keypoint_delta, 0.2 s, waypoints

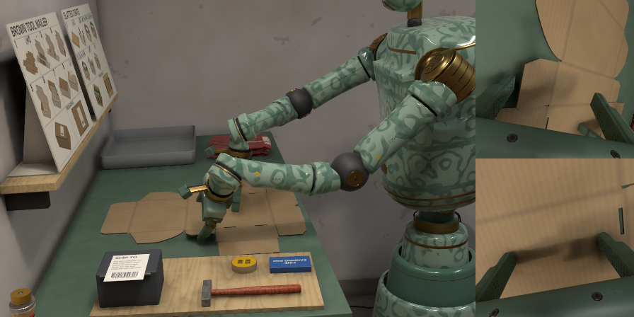R -41 625 1733, -15 99 0, -5 0 100, 109. L -120 588 1514, -37 73 57, -3 -62 78, 100. Base. Camera 641, -1 28 96, 100 5 0

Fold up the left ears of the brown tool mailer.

R500517496500507505501495514 L498503509499495502498499505 B500500500
